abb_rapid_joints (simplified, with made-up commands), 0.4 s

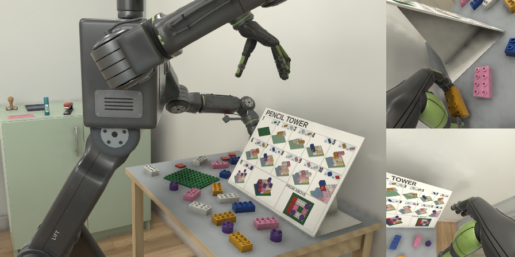R joints 119 9 -86 115 85 -96 106, 358 55 427, 0 0 -100, 100 0 0, 96, tips 15 -12 123, 21 106 124, 4 106 125, -13 107 122, -28 104 102. L joints 16 48 -2 62 84 -75 -94, 448 475 41, 14 6 -99, -42 91 0, 57, tips 15 -8 124, 23 -81 125, 6 -81 125, -10 -41 57, -22 -41 51. Torso joints 472. Base. Camera 182 -990 549, 0 97 -26, 100 1 3
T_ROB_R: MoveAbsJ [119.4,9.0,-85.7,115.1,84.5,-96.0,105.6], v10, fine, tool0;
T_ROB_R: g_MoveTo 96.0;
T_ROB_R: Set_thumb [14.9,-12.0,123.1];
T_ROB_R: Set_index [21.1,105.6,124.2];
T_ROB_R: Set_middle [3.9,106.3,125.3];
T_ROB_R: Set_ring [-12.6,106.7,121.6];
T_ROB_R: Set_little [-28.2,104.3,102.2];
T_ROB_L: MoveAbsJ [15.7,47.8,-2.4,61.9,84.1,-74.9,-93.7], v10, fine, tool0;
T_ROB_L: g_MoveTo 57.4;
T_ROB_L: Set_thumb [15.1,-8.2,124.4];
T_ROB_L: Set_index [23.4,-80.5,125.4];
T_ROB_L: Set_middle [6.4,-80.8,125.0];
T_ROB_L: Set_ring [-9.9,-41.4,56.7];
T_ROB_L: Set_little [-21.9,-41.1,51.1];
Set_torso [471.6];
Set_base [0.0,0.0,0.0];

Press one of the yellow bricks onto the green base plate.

T_ROB_R: MoveAbsJ [119.3,9.0,-85.7,115.0,84.4,-96.0,105.5], v10, fine, tool0;
T_ROB_L: MoveAbsJ [-17.1,49.1,22.8,96.9,80.9,-69.5,-66.3], v400, fine, tool0;
T_ROB_L: g_MoveTo 42.5;
T_ROB_L: Set_thumb [17.8,-44.9,116.7];
T_ROB_L: Set_index [21.7,-60.6,122.2];
T_ROB_L: Set_middle [6.0,-62.9,120.1];
T_ROB_L: Set_ring [-9.9,-42.3,55.9];
T_ROB_L: Set_little [-21.7,-41.5,50.6];
